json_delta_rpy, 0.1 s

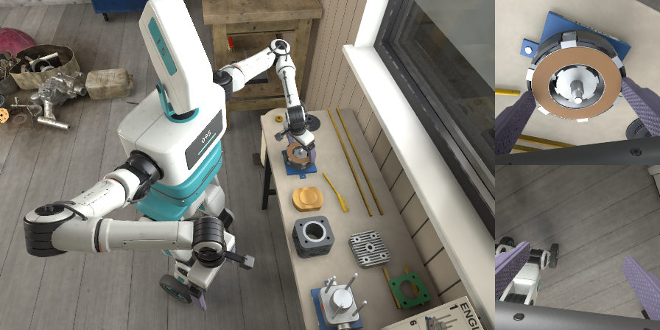R 382 -335 305, 0 0 -100, 0 -100 0, 128. L 355 378 82, 12 27 -96, -91 40 0, 118. Base. Camera 593 -576 1188, -29 55 -79, 88 47 1

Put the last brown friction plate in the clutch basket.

{"left": {"grip": 1.00}}
